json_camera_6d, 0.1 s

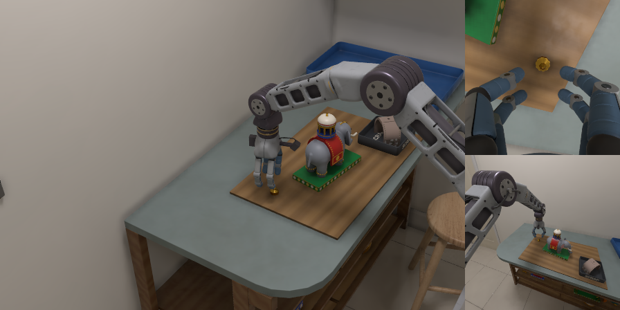R 104 62 1749, 5 81 58, -30 57 -77, 47, tips 18 -32 146, 18 31 146, -18 31 147, -18 -32 146. Base. Camera 1131, -5 -82 -58
{"arm": {"position": [0.104, 0.062, 1.749], "rotation": [0.954, 0.133, -0.268, -0.295, 0.567, -0.769], "gripper": 0.047, "thumb": [0.018, -0.032, 0.146], "index": [0.018, 0.031, 0.146], "middle": [-0.018, 0.031, 0.147], "ring": [-0.018, -0.032, 0.146]}, "base": [0.000, 0.000, 0.000]}

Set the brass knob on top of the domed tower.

{"arm": {"position": [0.104, 0.065, 1.751], "rotation": [0.956, 0.134, -0.261, -0.290, 0.570, -0.769], "gripper": 0.047, "thumb": [0.018, -0.031, 0.146], "index": [0.018, 0.032, 0.146], "middle": [-0.018, 0.031, 0.147], "ring": [-0.018, -0.032, 0.147]}, "base": [0.000, 0.000, 0.000]}
